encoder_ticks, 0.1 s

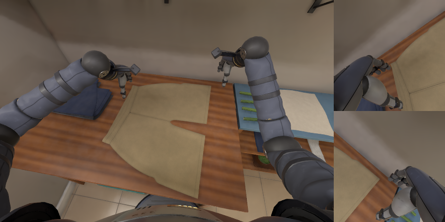R joints 38 23 -15 98 20 -94 20, 618 -253 228, -1 0 -100, 100 -6 -1, 81, tips 15 1 126, 21 95 126, 4 100 126, -12 98 122, -28 99 105. L joints 55 42 -56 110 40 -82 49, 566 167 218, -1 0 -100, -99 10 1, 81, tips 15 -1 126, 21 -96 127, 4 -100 125, -12 -98 122, -28 -99 105. Torso joints 756. Base. Camera 122 -1 676, 57 -1 -82, -1 -100 0
2480,2305,1874,3167,2279,979,2275,81,15,1,126,21,95,126,4,100,126,-12,98,122,-28,99,105,2669,2525,1412,3296,2502,1115,2605,81,15,-1,126,21,-96,127,4,-100,125,-12,-98,122,-28,-99,105,756,0,0,2048

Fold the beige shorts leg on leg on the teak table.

2506,2287,1862,3098,2256,1021,2277,83,15,-2,124,21,94,126,4,96,126,-12,95,122,-27,99,105,2679,2505,1415,3207,2519,1177,2535,82,15,3,124,21,-95,125,4,-95,125,-12,-94,122,-28,-96,107,756,0,0,2048
